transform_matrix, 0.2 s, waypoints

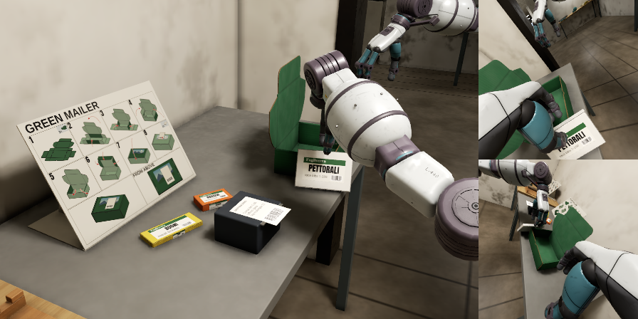R 609 -259 224, 2 -1 -100, 71 71 0, 80, tips 21 8 153, 29 109 155, 6 108 154. L 684 126 125, 2 -1 -100, -18 98 -1, 34, tips 21 -31 153, 30 -85 154, 6 -86 154. Base. Camera 477 1266 596, 34 -84 -42, -93 -38 0
right matrix: -0.708 0.707 0.015 0.609 0.706 0.708 -0.013 -0.259 -0.020 0.001 -1.000 0.224; gripper: 0.080; thumb: 0.021 0.008 0.153; index: 0.029 0.109 0.155; middle: 0.006 0.108 0.154
left matrix: -0.984 -0.179 0.017 0.684 -0.180 0.984 -0.007 0.126 -0.015 -0.010 -1.000 0.125; gripper: 0.034; thumb: 0.021 -0.031 0.153; index: 0.030 -0.085 0.154; middle: 0.006 -0.086 0.154
base: 0.000 0.000 0.000

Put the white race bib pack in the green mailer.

right matrix: -0.708 0.707 0.015 0.609 0.706 0.708 -0.013 -0.260 -0.020 0.002 -1.000 0.224; thumb: 0.021 0.009 0.153; middle: 0.006 0.109 0.154
left matrix: -0.984 -0.179 0.016 0.685 -0.179 0.984 -0.007 0.123 -0.015 -0.010 -1.000 0.109; thumb: 0.022 -0.032 0.153
